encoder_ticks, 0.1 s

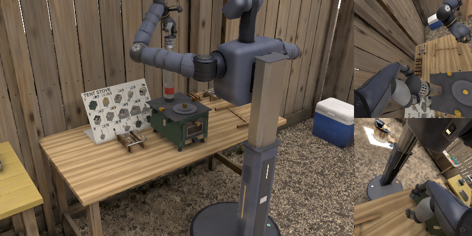R joints 50 66 -55 123 112 -88 -77, 318 -220 1026, -2 0 -100, -64 77 1, 32, tips 15 23 124, 24 70 125, 6 70 125, -10 40 66, -22 39 59. L joints 92 32 -53 92 92 -98 2, 521 104 1288, -5 11 -99, -51 85 12, 48, tips 15 -14 124, 24 -77 125, 6 -78 125, -10 -43 56, -22 -42 51. Torso joints 781. Base. Camera -1136 1202 1836, 73 -51 -46, -57 -82 1
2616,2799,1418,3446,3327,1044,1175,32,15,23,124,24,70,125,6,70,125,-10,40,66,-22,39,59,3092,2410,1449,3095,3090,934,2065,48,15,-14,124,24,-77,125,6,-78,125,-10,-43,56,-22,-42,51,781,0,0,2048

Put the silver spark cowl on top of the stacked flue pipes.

2616,2800,1418,3446,3327,1045,1174,32,15,23,124,24,71,125,6,71,125,-10,41,66,-21,39,59,3088,2408,1446,3096,3086,938,2066,33,17,-49,115,22,-60,122,6,-60,120,-10,-43,56,-21,-42,51,781,0,0,2048
